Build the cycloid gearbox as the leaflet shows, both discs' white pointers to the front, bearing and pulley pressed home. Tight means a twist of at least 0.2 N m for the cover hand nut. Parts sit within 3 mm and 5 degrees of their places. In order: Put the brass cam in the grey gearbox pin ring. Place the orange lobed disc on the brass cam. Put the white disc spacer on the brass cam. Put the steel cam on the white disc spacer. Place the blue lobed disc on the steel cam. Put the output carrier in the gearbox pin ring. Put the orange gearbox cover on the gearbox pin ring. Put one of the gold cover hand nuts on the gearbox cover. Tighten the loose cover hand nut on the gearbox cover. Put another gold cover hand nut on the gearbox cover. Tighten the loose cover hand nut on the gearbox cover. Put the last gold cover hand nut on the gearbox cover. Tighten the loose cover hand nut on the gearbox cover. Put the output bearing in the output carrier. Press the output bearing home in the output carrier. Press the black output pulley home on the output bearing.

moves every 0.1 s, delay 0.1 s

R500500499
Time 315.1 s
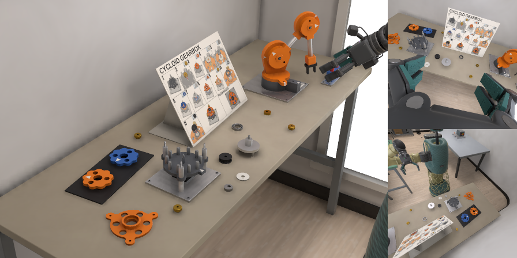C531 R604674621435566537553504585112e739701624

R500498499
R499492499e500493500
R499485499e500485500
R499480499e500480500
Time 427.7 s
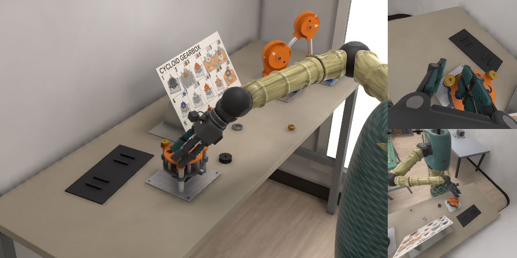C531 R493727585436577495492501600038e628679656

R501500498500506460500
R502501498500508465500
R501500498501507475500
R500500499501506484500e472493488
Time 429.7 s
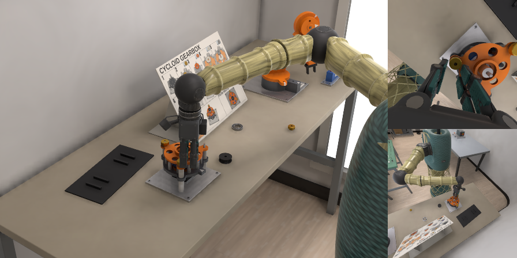C531 R499731585500600500507500600031e601666648

R469501498
R492500491
R522499490
R539499494e528502513
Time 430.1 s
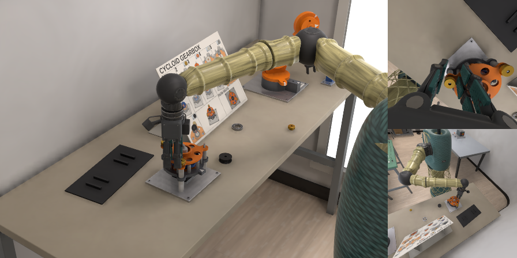C531 R489732584501600500507500600032e592665644

R530499501
R508499508
R479501509
R461501505
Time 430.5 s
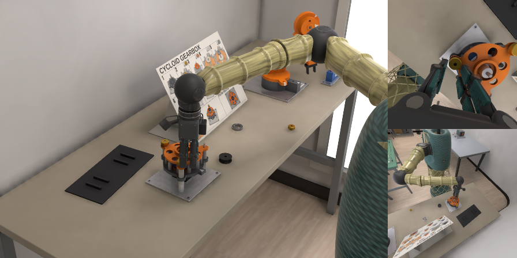C531 R499731585500600500507500600031e601665648

R470501498
R492500491
R521499490e511501505
R539499494e527500512
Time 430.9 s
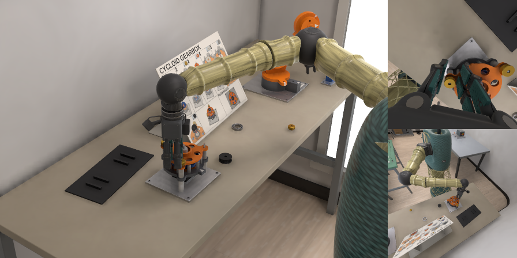C531 R489732584501600500507500600032e592665644

R531499501e525502511
R508499508
R479501509
R461501505
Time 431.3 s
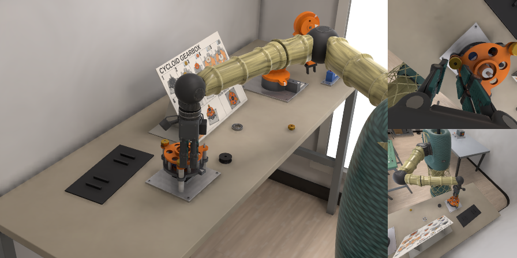C531 R499732585500600500507500600031e601666648

R469501498
R492500491
R521499490
R539499494e527500512
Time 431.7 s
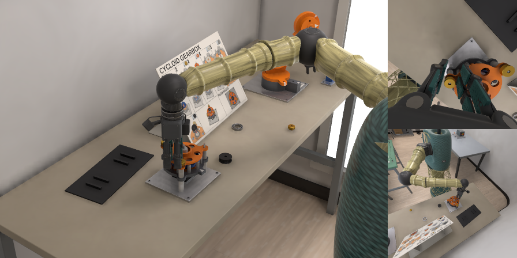C531 R489732584501600500507500600032e592665644

R530499501e525503511
R509499508
R479500509
R461501505
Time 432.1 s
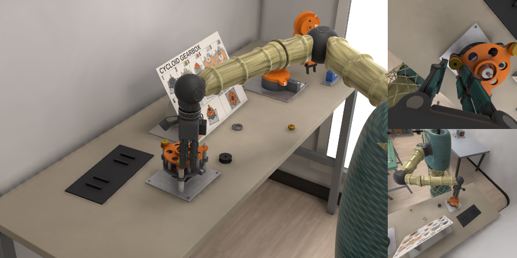C531 R499732585500600500507500600032e601666648

R469501498
R491501491
R521499490e511500505
R539499494e528502513
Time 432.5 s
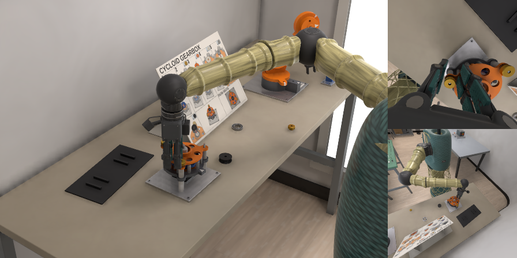C531 R489733584501600500507500600031e592665644

R531498501
R509498508
R479501509
R461501505
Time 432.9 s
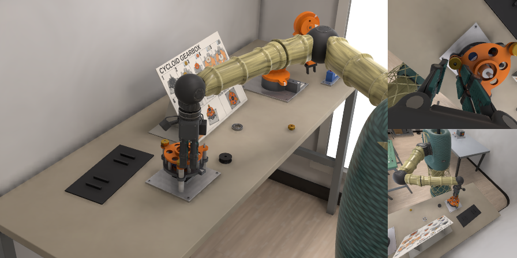C531 R499732585500600500507500600031e601665648

R469501498
R491500491
R521499490e511501505
R539499494e528503513
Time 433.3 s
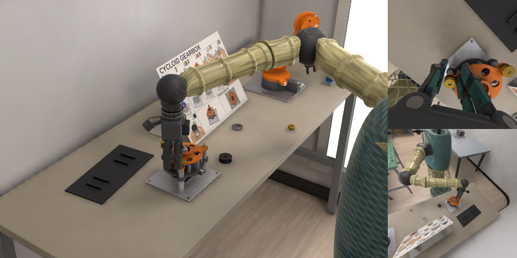C531 R489733584501600500507500600032e592665644

R531499501
R509499508
R479501509
R461501506
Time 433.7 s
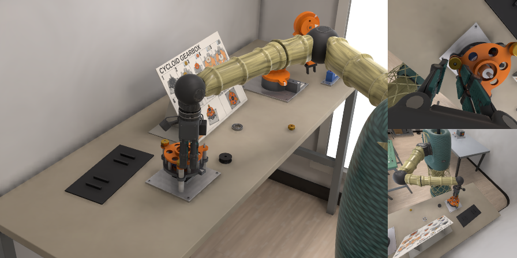C531 R499732585500600500507500600031e601666648

R470501502
R488500498
R499499497
hold
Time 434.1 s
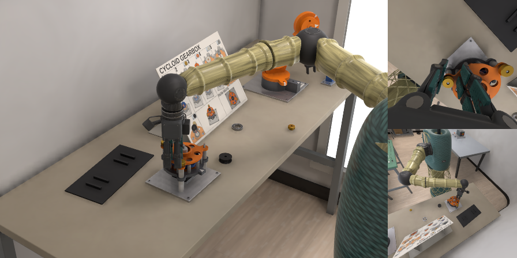C531 R488733586501600499507500600031e592665644

R499500498
hold
hold
hold
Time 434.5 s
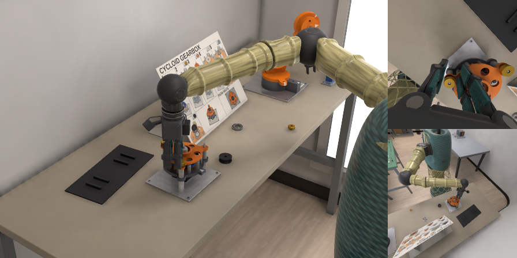C531 R488732585501600500507500600031e592665644

R499500496
R503501494
R522500494e513502506
R539500495e527502512
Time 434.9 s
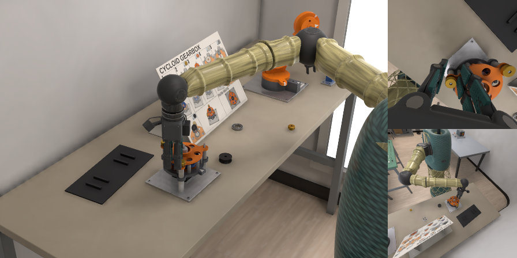C531 R489732584501600500507500600032e592665644

R532500500e525502511
R510499507e510500504
R479500508e488501495
R460501505e472502488
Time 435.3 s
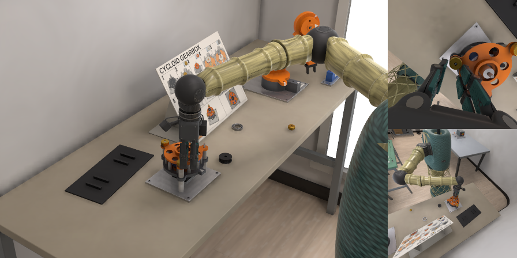C531 R500732585500600500507500600031e601666648

R469500499e474501488
R492500492
R522500491
R539499494
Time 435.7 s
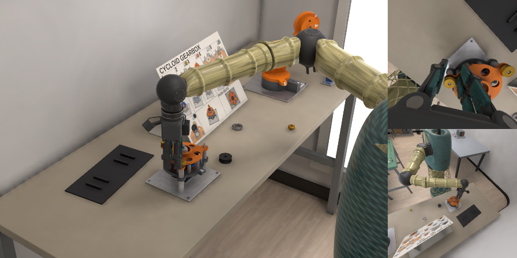C531 R489733584501600500507500600031e592666644

R531499500
R511499507
R490500507
R480501504e485504494
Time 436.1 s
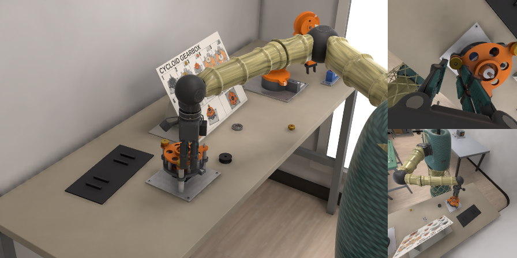C531 R500732585500600500507500600031e601665648

R483500500
R493500497501501500468
R500500497
hold
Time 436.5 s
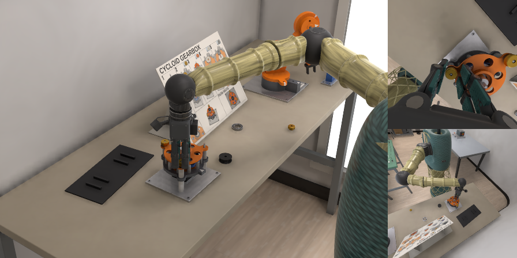C531 R494733585501600500508500600030e596666646

R500499499
R500499499500502500500
R500499499500513500500
R500499499500525500500
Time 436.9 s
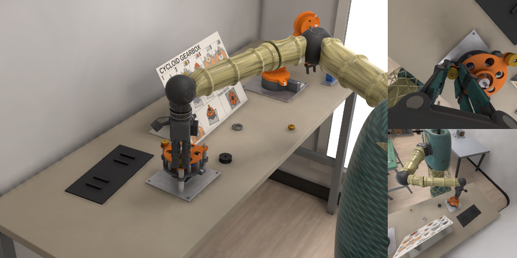C531 R494733585501600500509500600022e596666646

R500499499500528500500
R500499499500525500500e500500500
R500499499500518500500
R500499499500511500500
